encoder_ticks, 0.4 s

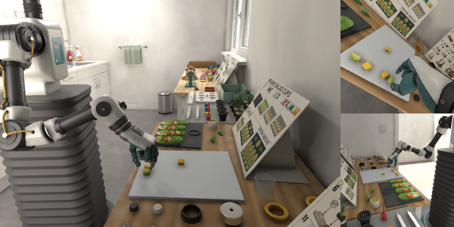R joints 4 28 111 20 -75 15, 464 -356 54, 0 0 -100, 100 -10 0, 18, tips 15 24 124, 15 70 126, 6 44 74, -10 40 66, -21 39 59. Torso joints 347. Base. Camera 550 -981 434, 0 95 -32, 100 -1 -2
2098,2364,3315,2275,1190,2223,18,15,24,124,15,70,126,6,44,74,-10,40,66,-21,39,59,347,0,0,2048

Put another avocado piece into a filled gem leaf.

2088,2343,3278,2258,1234,2204,20,15,22,124,15,71,126,6,44,75,-10,40,66,-22,39,59,347,0,0,2048
